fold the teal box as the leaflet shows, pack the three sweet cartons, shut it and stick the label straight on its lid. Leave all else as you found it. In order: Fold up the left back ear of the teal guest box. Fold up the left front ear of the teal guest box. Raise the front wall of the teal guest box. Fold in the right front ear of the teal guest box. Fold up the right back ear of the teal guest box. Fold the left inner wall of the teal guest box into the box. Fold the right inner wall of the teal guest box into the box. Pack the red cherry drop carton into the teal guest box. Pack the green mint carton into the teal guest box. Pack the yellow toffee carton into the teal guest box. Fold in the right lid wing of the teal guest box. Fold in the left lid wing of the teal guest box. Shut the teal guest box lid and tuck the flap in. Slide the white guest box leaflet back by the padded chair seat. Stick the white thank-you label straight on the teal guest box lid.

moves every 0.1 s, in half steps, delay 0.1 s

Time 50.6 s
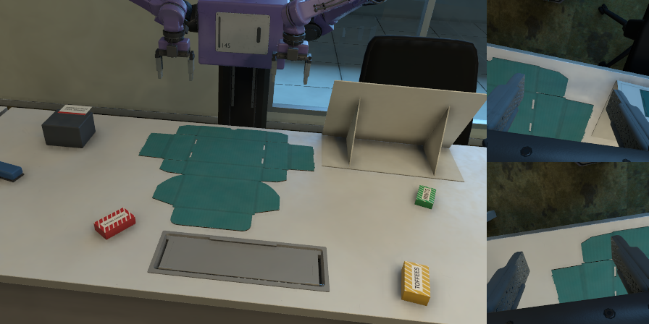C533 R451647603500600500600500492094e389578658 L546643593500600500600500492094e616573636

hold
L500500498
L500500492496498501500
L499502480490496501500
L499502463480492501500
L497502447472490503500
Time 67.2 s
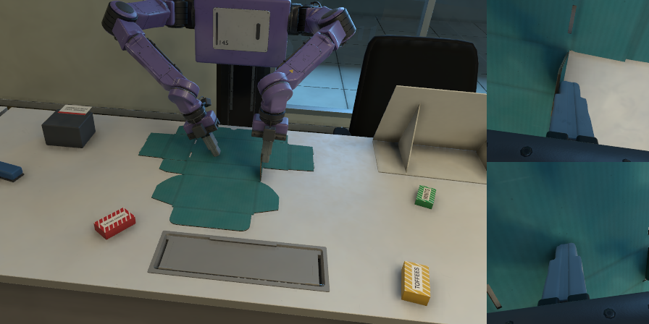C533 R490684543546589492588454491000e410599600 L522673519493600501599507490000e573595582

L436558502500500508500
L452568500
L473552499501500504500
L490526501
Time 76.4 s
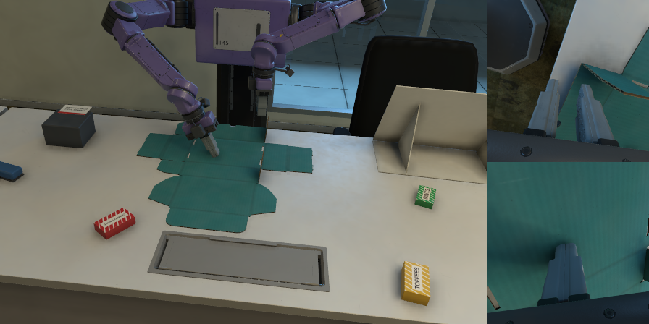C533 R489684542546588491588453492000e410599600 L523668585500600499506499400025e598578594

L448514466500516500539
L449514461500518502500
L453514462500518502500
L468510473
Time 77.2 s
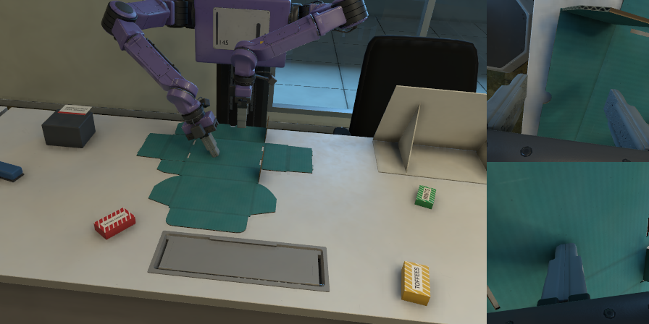C533 R489684542546588491588453492000e410599600 L509671577500600500492500400088e585582587

L499502496
L500516494500502500500
L503540489500504500500
L506558484500506500500e497536486
L507560478500506500500e497540486
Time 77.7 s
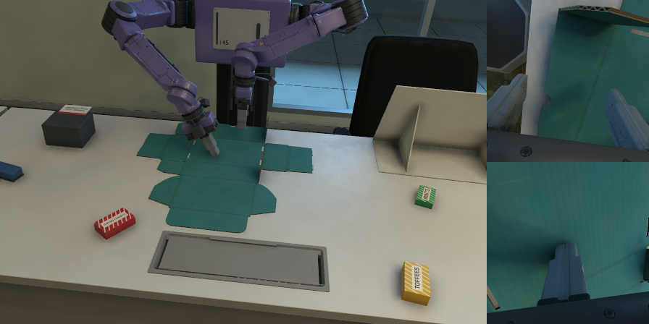C533 R489684542546588491588453492000e410599600 L509674577500600500491500400088e584583587

L504544474e499532490
L501520471e497518495
L497498474500500500497
L497480480
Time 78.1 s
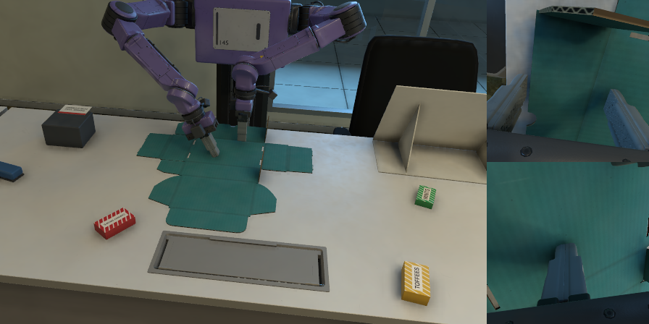C533 R489684542546588491588453492000e410599600 L510682573500600500489500401088e584589585

L497468480498500500486
L498464482
L497466478498498500478
L497468478
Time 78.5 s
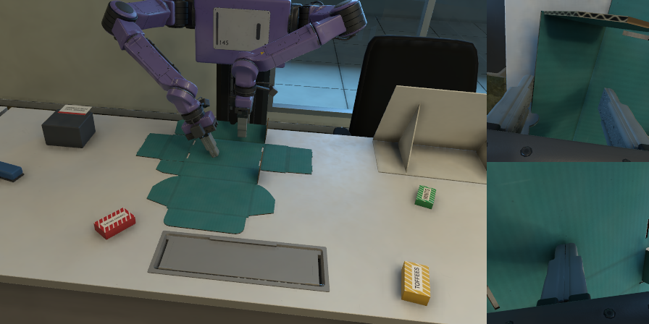C533 R489684542546588490588454492000e410599600 L510677572500600501488501401074e584587585

L498474468498498500479
L497478464e500498500
L497486466498498500480e500502498
L498492478
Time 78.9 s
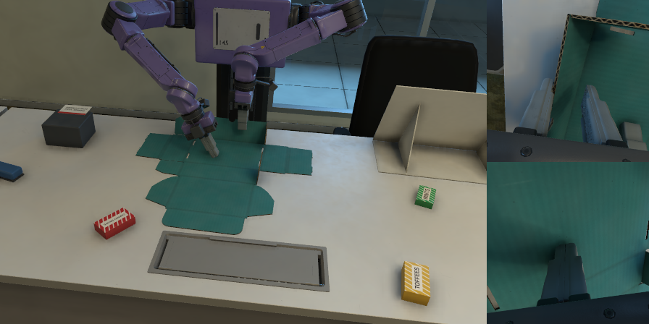C533 R488684541546588490588454492000e410599600 L509672568500600500488500401034e584585586

hold
L500500494
L500500494500500500486
hold
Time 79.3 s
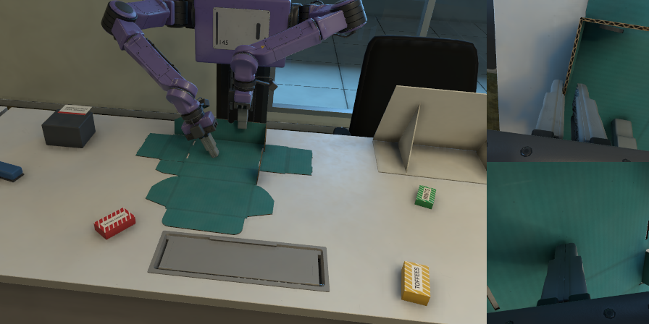C533 R488684541546588490588454492000e410599600 L509671566500600500489500401014e584585586

L501502498
L501506498
L501512498
L501518498
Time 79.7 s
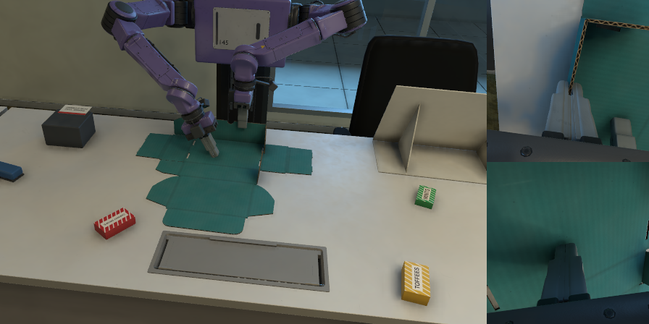C533 R489684542546588491588454492000e410599600 L509671565500600499487499401003e584585586

L501524498
hold
R504524507
hold
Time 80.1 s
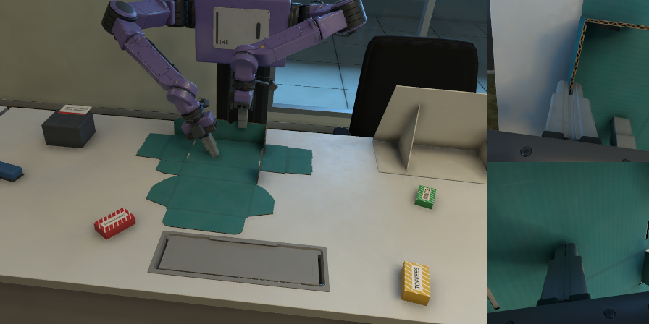C533 R489684542546588490588454492000e410599600 L509671565500600499487499401003e584585586

hold
R499496504507502502500 L501526496
R491470506507506504500 L500526494502498500500
R467450525509506512500e479452522 L502526491
R441436544506504517500 L502526491502500500500
R419440564508500525500
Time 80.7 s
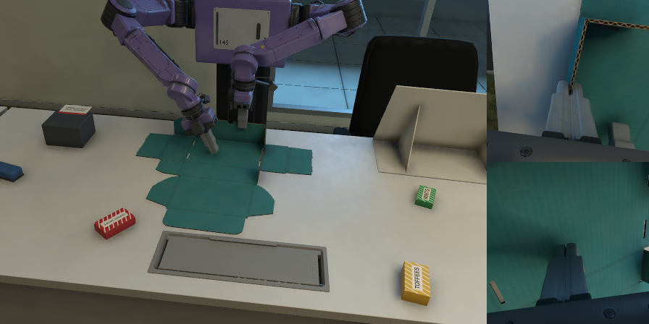C533 R487679543543590491589456489000e409595601 L509671565500600499487499401003e584585586

R409444573507500527500
R408448577507500529500e455434565
R412454582507500529500e456444569
R427468593509500527500e463454565 L501524496
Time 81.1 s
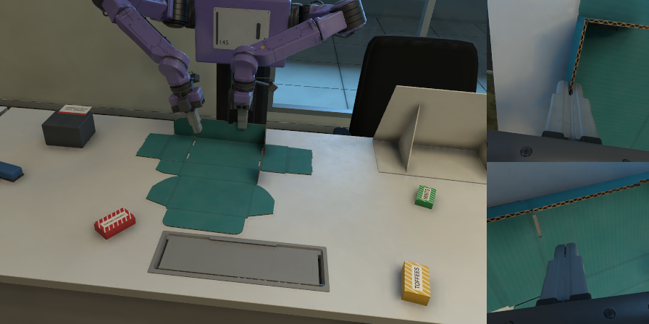C533 R472669556529596494595470487000e401582611 L508671564500600500486500401002e584586586

R443486599506500525500e470460559
R459512591505500521500e480474542
R473534571504500517500e490490519
R482558535
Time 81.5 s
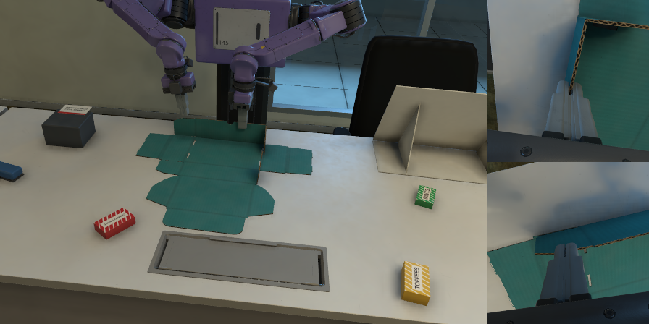C533 R461665573515599497598485486000e394575622 L508671564500600500486500401002e584586586

R489568499
R490554459502498500500
R491528430501500496500
R504508417500500494500
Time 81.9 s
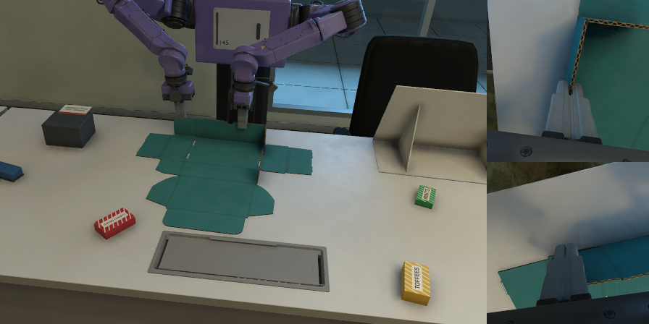C533 R459675574511599498598489486000e396579618 L508671564500600500486500401002e584586586

R520502415500500492500e524524463
R545502427498500492500e534522456
R561502441498500492500
R577502464498500492500
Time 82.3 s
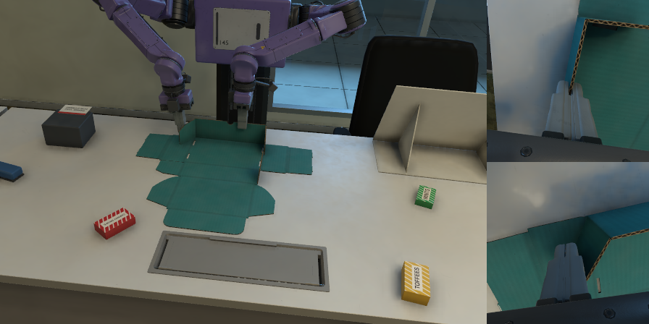C533 R463676561515599498598485486000e402582611 L508671564500600500487500401003e584586586

R583502487499500490500
R581502517499500490500
R569504536498500490500e520494491
R543504532499500494500
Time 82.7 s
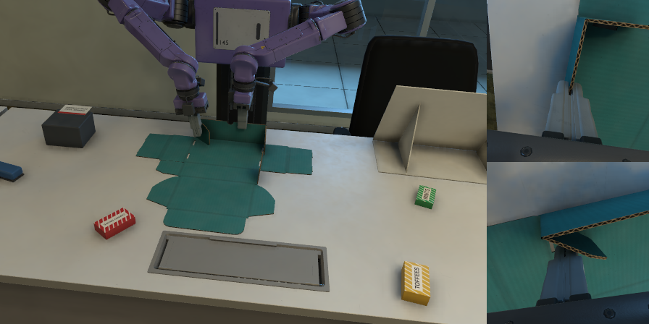C533 R475676559520598498597480487000e408582606 L508671564500600500487500401002e583586586

R519506510
R498506469502500501500
R487506431503500505500
R473504404502500508500e523526476
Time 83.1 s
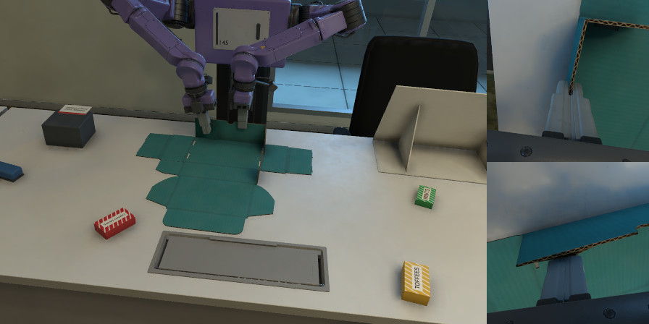C533 R481675562522598497597478487000e409581606 L509671565500600500486500401003e584586586

R466502397502500508500e524532473
R447506406501500510500e515530480 L501524496
R430510419501500512500e509524487
R410514430502500514500e500520494
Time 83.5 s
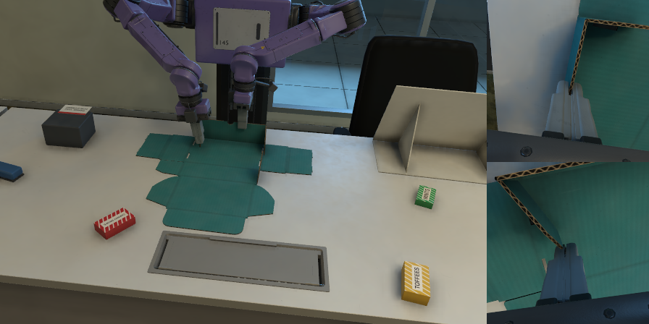C533 R475676546517599498598483487000e413586601 L508671564500600500486500401002e584586586

R401516436502500516500e497520497
R396516440502500516500e499520494
R396518442502500516500e500524494
R398526447502502516500e500528494
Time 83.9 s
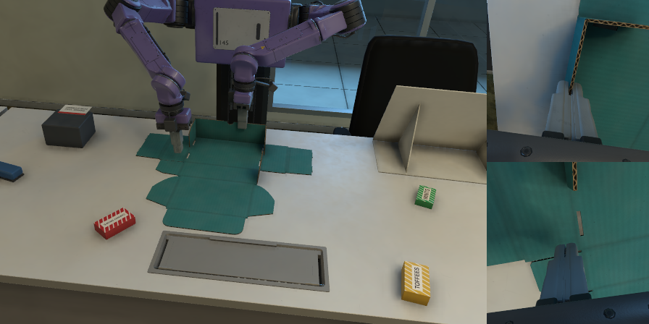C533 R459678535508600499599492487000e413590600 L508671564500600500486500401002e584586586

R408534455501502512500
R437530473500500508500
R469518485
hold
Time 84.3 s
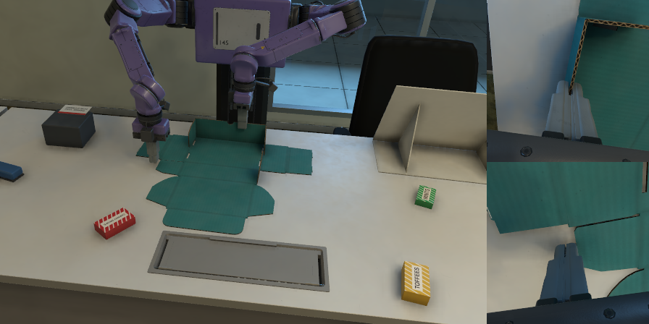C533 R442682527500600500599500486000e413596599 L508671564500600500486500401002e584586586

hold
hold
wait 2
R500506494
R500508492
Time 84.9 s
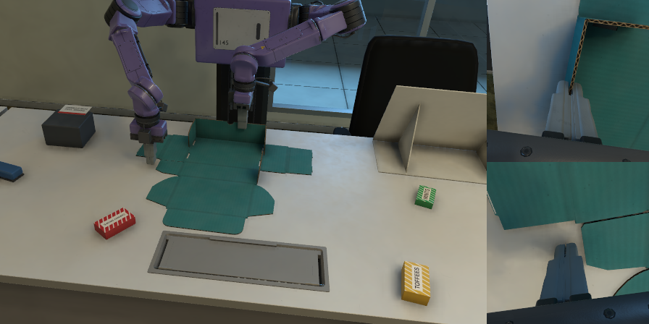C533 R441682527500600500599500487000e413596599 L508671564500600500486500401002e584586586

hold
hold
hold
R501518496
R504530493
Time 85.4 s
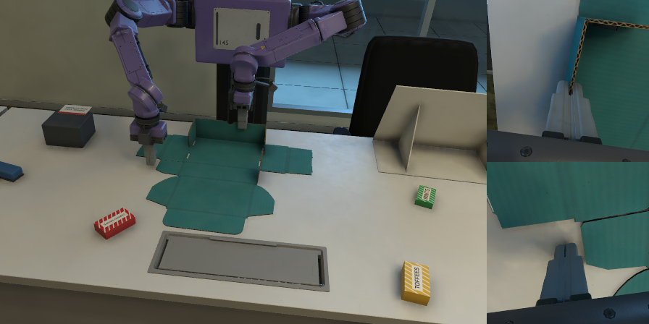C533 R441683526500600500599500486000e414596598 L508671564500600500486500401002e584586586

R508530492
R513518493
R518518491
R522514490
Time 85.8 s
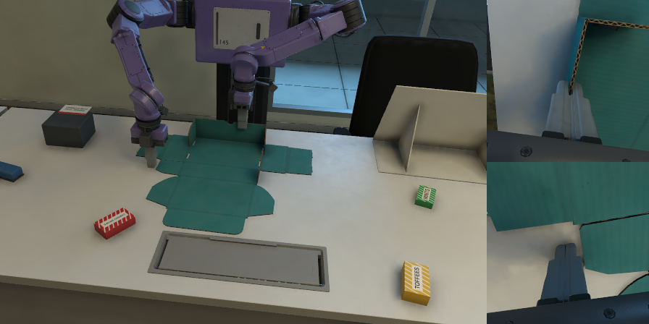C533 R442685526499600500599501487000e416598597 L508671564500600499486499401002e584586585

R526502489
R523488492 L501524496
R521468493
R528452495 L501524498
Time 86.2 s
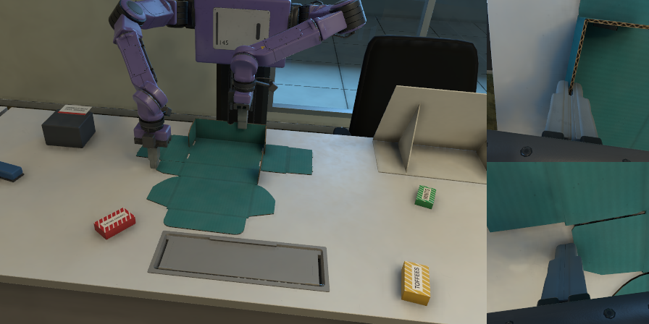C533 R444684525499600500599501486000e417596597 L509671564500600500487500401003e584586586

R540446496e507478502 L500524498
R552452495501498498500
R564466494500494494500
R575482493500486492500
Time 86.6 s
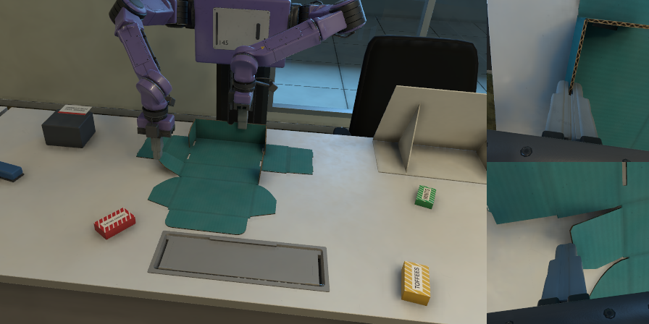C533 R448675524498600499599502486000e418593597 L509671564500600500488500401003e584586586

R580502492501474487500
R576512489498466486500
R567512487498462486500
R565514490497460488500
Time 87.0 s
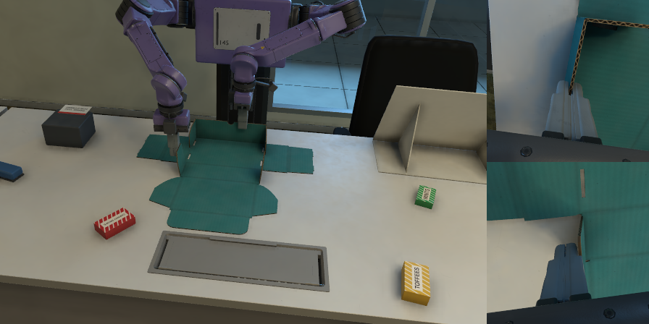C533 R461672523504600499600496499000e423593595 L509671564500600500488500401003e583586586

R565528488496460491500e526534487
R563540488496460493500
R551558489495460495500
R539564492495460497500
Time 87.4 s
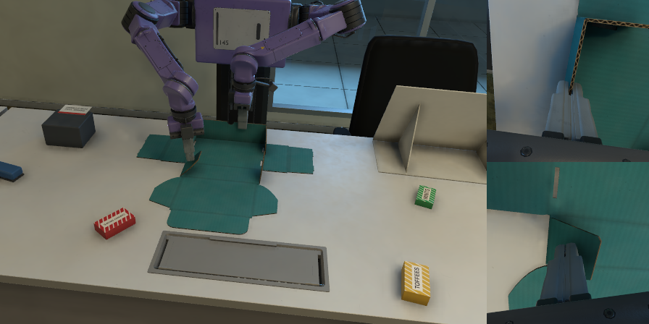C533 R472676522510600498597491524000e428598593 L509671564500600500488500401003e583586586

R523550494497472497500
R508526492498484499500
R495502481494484501500
R487488464487474507500
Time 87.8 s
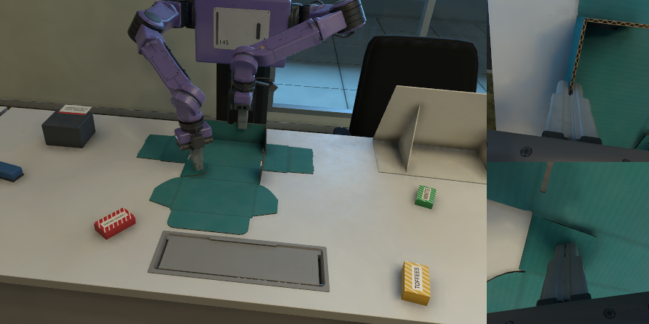C533 R477683521512599498590490541000e432604592 L509671564500600500488500401003e583586585

R483480449482466511500
R486476446481462513500
R491484449483462515500
R496492452486462516500
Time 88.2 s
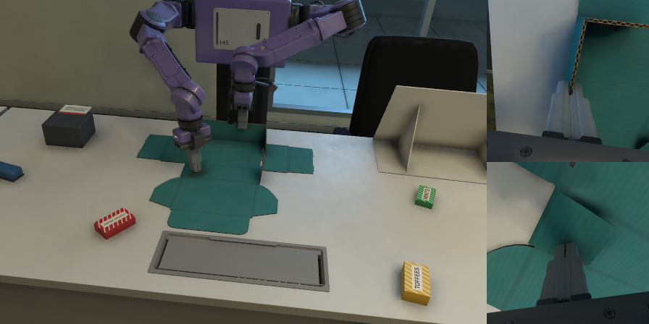C533 R475680515507599491582499558000e434603591 L509671564500600500488500401003e583586586

R497500466491460515500
R496502483495458512513e508510498
R495504505502458508500e490504501
R495506522508458506523
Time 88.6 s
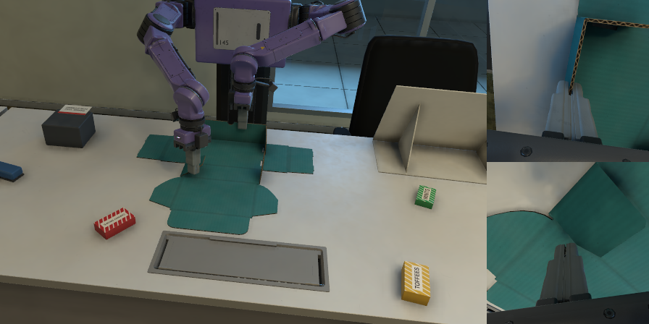C533 R474678509501599485562511578013e438605591 L509671564500600500488500401003e583586586

R493506531512458505500
R492506533514458505520
R492506535513456503500
R492506535513458503521
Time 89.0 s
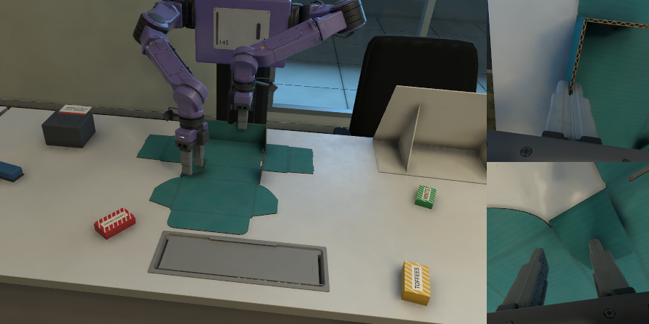C533 R473678515501600491539507592054e434604591 L509671564500600500488500401003e583586586

R488506532511460503500e474504503
R478508528511466503517
R456514523509476504500
R442516517
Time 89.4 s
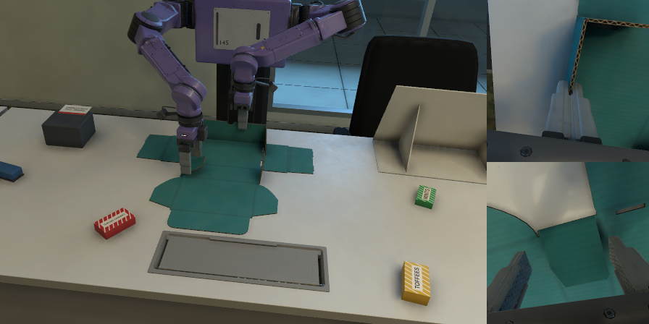C533 R471679521501600498516502599092e429604592 L509671564500600500488500401003e583586586

R452514508
hold
R493506498
hold
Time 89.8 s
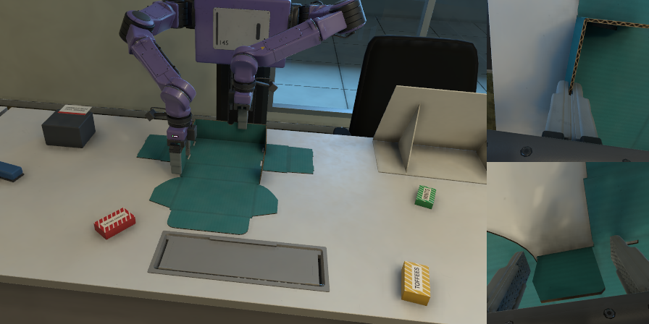C533 R464680523500600500513500599092e424604593 L509671564500600500488500401003e583586586

hold
hold
R506498509500496500500
R514490521500494500500
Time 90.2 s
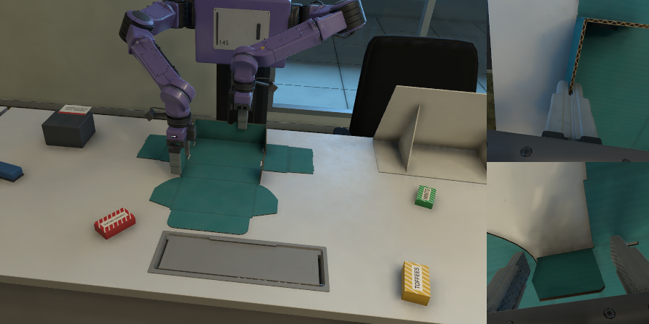C533 R464680523500600500513500599092e424604593 L509671564500600500488500401003e583586586

R513476528
R509466529500498500497
R506464532
R505464538504500499490e471472516
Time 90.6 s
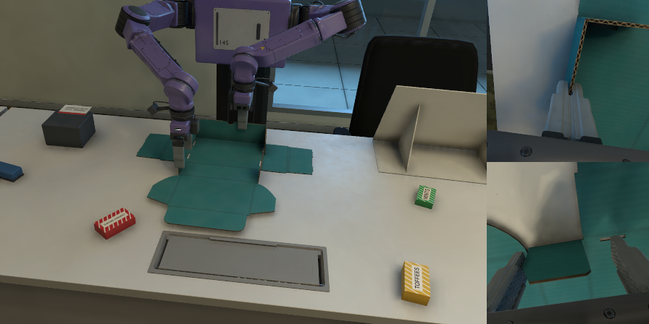C533 R465676527500600498511502599091e421600595 L509671564500600500486500401003e583586586

R505470542e469480516
R506476550504500499492
R507486554
R508498558506500499493
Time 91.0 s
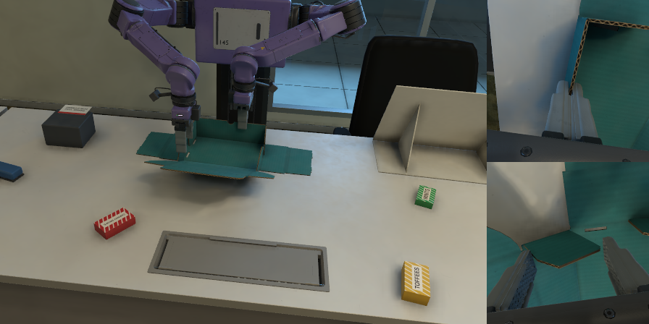C533 R466669533500600497511503599077e415595598 L509671565500600501485501401003e583586585

R507508558
R506518556508500500497
R505528552
R503534545
